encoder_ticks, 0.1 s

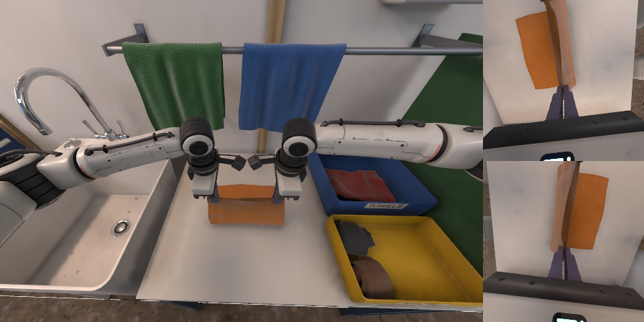R joints 89 34 -97 110 81 -83 -11, 430 -114 909, 9 -1 -100, 100 -3 9, 6. L joints 73 29 -79 107 72 -95 -16, 433 86 908, 9 0 -100, -100 3 -9, 5. Torso joints 386. Base. Head 0 45. Camera 151 0 1358, 71 0 -71, 0 -100 0
3056,2432,948,3301,2971,1108,1925,6,2884,2374,1148,3266,2868,964,1864,5,386,0,0,2048,2048,2561

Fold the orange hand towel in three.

3046,2414,952,3225,2983,1113,1867,5,2886,2352,1148,3187,2873,975,1810,5,387,0,0,2048,2049,2561
